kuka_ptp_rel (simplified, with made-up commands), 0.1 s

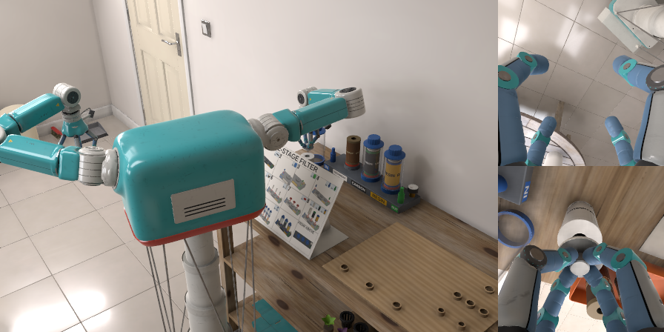R joints 4 96 -20 100 -87 73 108, 333 -579 166, 1 0 -100, 16 99 0, 11, tips 0 -13 122, 12 0 122, 0 11 122, -13 0 122. L joints 76 79 -53 125 -73 98 -31, 355 295 346, 0 0 -100, -9 -100 0, 80, tips 0 46 123, 47 0 123, 0 -47 123, -46 0 123. Torso joints 582. Base. Camera -1408 338 1259, 80 -30 -52, -38 -92 -5

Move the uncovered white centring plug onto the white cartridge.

R: PTP_REL {A1 0.71, A2 -1.62, A3 -0.96, A4 -0.60, A5 -1.51, A6 -0.04, A7 0.13}
R: GRIP(0.0)
L: PTP_REL {A1 0.04, A2 -0.08, A3 -0.02, A4 -0.04, A5 -0.01, A6 0.04, A7 0.04}
